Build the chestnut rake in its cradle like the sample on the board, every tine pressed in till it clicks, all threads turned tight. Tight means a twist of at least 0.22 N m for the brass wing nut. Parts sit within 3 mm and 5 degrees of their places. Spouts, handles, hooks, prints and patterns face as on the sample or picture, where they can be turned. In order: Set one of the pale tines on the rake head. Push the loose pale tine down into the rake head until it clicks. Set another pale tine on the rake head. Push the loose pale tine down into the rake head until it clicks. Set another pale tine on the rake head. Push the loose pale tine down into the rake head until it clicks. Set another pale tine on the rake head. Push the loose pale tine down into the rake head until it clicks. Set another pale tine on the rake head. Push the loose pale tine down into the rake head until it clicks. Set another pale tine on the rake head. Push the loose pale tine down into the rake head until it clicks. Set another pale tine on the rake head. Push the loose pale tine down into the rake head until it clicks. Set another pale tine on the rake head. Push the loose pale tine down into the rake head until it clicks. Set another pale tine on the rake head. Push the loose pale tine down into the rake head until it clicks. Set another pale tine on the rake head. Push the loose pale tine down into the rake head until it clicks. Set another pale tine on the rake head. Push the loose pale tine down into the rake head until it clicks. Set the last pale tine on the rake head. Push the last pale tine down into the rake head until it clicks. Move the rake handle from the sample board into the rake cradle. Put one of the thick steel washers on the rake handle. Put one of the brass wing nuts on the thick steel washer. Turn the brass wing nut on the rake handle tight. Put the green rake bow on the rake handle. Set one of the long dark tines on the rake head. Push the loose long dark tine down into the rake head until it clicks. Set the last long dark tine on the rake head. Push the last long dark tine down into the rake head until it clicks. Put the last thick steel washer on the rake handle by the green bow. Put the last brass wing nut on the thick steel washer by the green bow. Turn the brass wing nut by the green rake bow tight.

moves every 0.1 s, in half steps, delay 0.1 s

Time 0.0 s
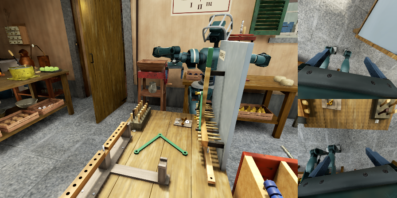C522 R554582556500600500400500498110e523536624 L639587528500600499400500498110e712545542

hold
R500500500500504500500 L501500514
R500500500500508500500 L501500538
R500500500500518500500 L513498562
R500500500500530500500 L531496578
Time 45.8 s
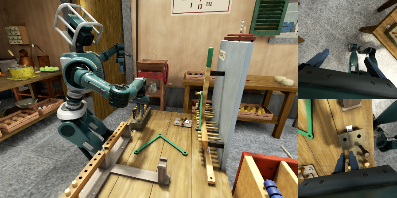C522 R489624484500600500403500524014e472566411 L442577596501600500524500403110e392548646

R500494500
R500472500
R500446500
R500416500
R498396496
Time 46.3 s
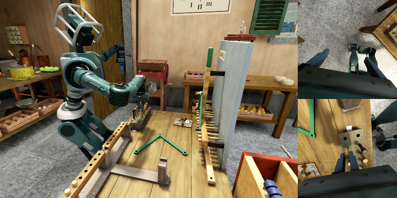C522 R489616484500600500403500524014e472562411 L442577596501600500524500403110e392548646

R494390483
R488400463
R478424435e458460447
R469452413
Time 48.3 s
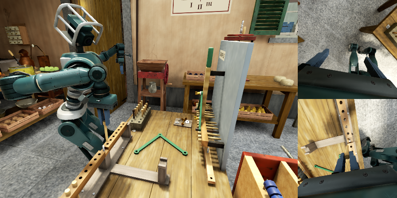C522 R456589384500600500403500524014e381545386 L442577596501600500524500403110e392548646

R464502393
R464500395e493500504
R467502400e498502501
R471506412e505502497
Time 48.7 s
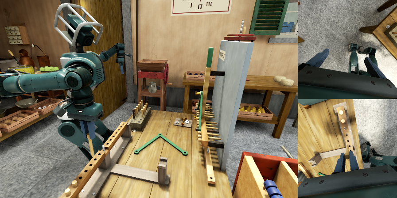C522 R449590364500600501403500524014e378545388 L442577596501600500524500403110e392548646

R479520437e504504498
R487532462e502508499 L500500500
R495524482e500506500
Re500502500
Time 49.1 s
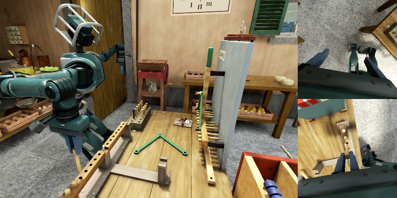C522 R445595352500600500403500524014e378546388 L442577596501600500524500403110e392549646

hold
hold
hold
R501510502
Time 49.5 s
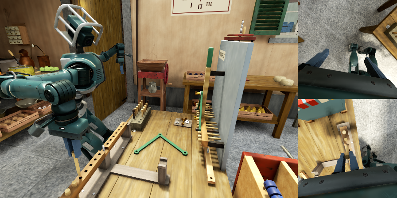C522 R445595352500600500403500524014e378546388 L442577596501600500524500403110e392548646

R502520504
R501524502
R500526500
R500532500
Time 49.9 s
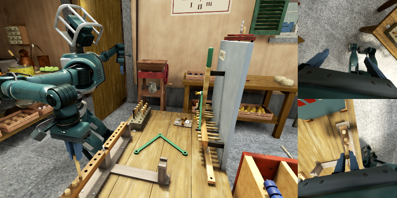C522 R445600352500600500403500524014e378547388 L442577596501600500524500403110e392548646

R500538500
R500540500
R500536500500500500510
R500520500500500500509
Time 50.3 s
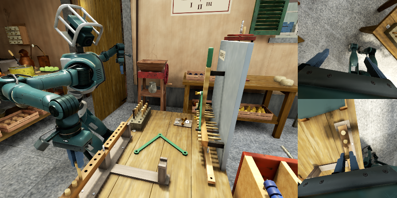C522 R445607352500600500403500524016e378548387 L442577596501600500524500403110e392548646

R500506500
hold
R500498500
R500484500e498502501
R500468500e498500501
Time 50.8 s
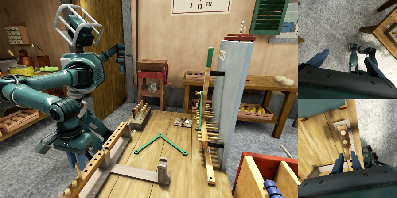C522 R445607352500600500403500524023e378548387 L442577596501600500524500403110e392549646

R500462500
R500464500
R500478500
R500492500
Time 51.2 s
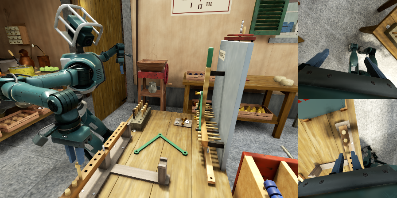C522 R445600352500600500403500524023e378547388 L442577596501600500524500403110e392548646

hold
R500500500500500500477
hold
hold
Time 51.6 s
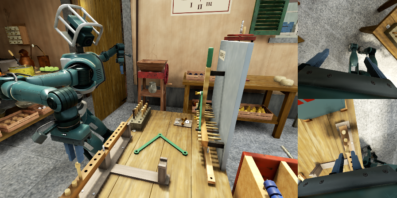C522 R445600352500600500403500524015e378547388 L442577596501600500524500403110e392548646

hold
hold
hold
R500504500
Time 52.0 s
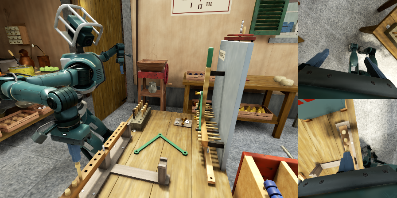C522 R445600352500600500403500524000e378547388 L442577596501600500524500403110e392548646

R500522500
R500540500
R500552500
R500560500e501520497
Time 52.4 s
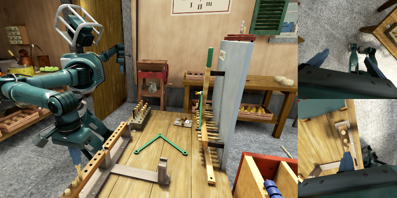C522 R445605352500600500403500524000e378548387 L442577596501600500524500403110e392548646

R500566500 Le500500500
R500566500
R500556500
R499540498
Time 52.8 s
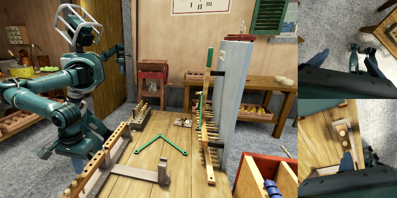C522 R445616353500600500403500524000e379552387 L442577596501600500524500403110e392548646

R499530498
hold
hold
R500506500
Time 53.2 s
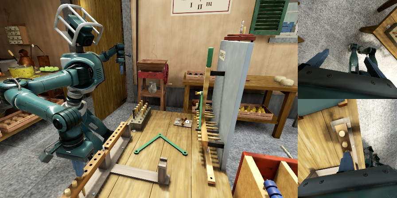C522 R445616353501600499403501524000e379552387 L442577597501600500524499403110e392548646

R502480508503500501534
R508452534
R516436566
R523458589
